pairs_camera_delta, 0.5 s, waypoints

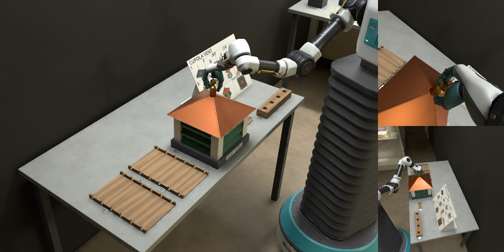R 102 -164 1812, -1 81 58, -79 -36 50, 33, tips 14 23 124, 24 70 125, 6 71 126, -10 40 62, -22 40 56. Base. Camera 1222, 1 -81 -58

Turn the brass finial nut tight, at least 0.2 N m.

position x=+0 y=-1 z=+2 rotation rx=+0.5 ry=-42.0 rz=-30.3 thumb thumb_x=+0 thumb_y=+0 thumb_z=+0 index index_x=+0 index_y=+0 index_z=+0 middle middle_x=+0 middle_y=+0 middle_z=+0 ring ring_x=+0 ring_y=+0 ring_z=+4 little little_x=+0 little_y=+0 little_z=+3 | base forward=+0 left=+0 turn_left=+0.0
